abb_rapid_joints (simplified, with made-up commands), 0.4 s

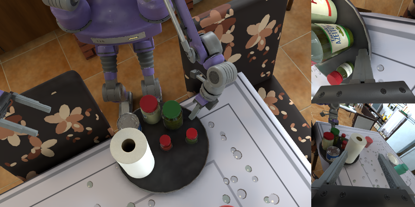R joints 23 14 98 73 90 55, 508 -158 344, 32 88 -35, 90 -17 40, 80. L joints 24 22 130 30 82 10, 420 275 42, 18 -39 -90, -58 70 -41, 0. Torso joints 237. Camera 849 217 1133, -41 -6 -91, 7 99 -10
T_ROB_R: MoveAbsJ [22.6,13.6,97.7,73.2,89.5,55.5], v10, fine, tool0;
T_ROB_R: g_MoveTo 80.0;
T_ROB_L: MoveAbsJ [23.9,22.3,129.8,29.5,82.0,10.2], v10, fine, tool0;
T_ROB_L: g_MoveTo 0.0;
Set_torso [236.7];

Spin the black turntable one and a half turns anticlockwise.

T_ROB_L: MoveAbsJ [12.8,14.1,131.4,15.5,81.4,10.4], v200, fine, tool0;
